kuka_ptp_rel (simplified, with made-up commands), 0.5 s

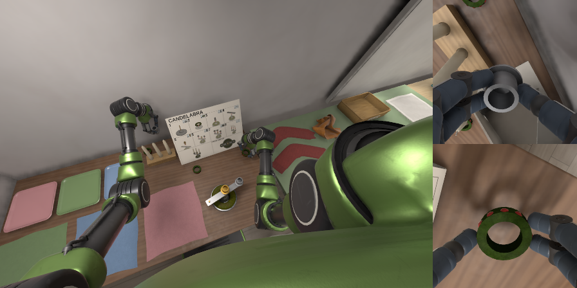R joints 26 -1 99 31 -76 123, 475 -355 46, -3 -2 -100, -87 -49 4, 45, tips 0 -33 145, 12 29 147, -12 29 146. L joints -5 34 76 23 -74 152, 709 110 203, -2 -7 -100, 82 -58 2, 20, tips 0 18 145, 12 -19 147, -12 -20 147. Torso joints 657. Base. Head -20 58. Camera 99 -24 889, 49 -18 -85, -34 -94 0

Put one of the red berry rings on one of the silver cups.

R: PTP_REL {A1 -1.53, A2 -4.78, A3 14.21, A4 -1.29, A5 -7.38, A6 6.12}
R: GRIP(30.2)
L: PTP_REL {A1 -2.33, A2 -9.13, A3 20.35, A4 1.41, A5 -12.08, A6 0.67}
L: GRIP(5.2)
